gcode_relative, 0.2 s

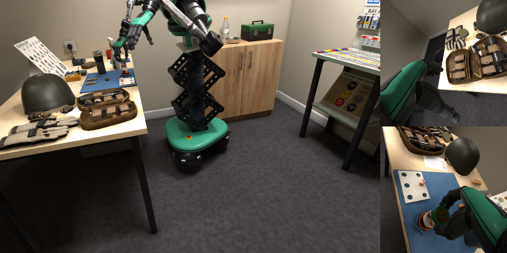R 456 -8 873, 0 0 -100, 71 71 0, 40, tips 15 20 124, 23 75 125, 6 76 125, -10 41 59, -21 40 53. L 346 478 1032, 0 1 -100, -85 -53 -1, 96, tips 15 12 123, 21 -106 124, 4 -106 125, -12 -107 122, -28 -104 102. Base. Camera 388 1541 1207, -19 -84 -51, -97 25 -5

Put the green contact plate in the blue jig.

T1 G91 G1 X0.9 Y-0.5 Z15.3 A0.0 B0.0 C0.0 S25.2
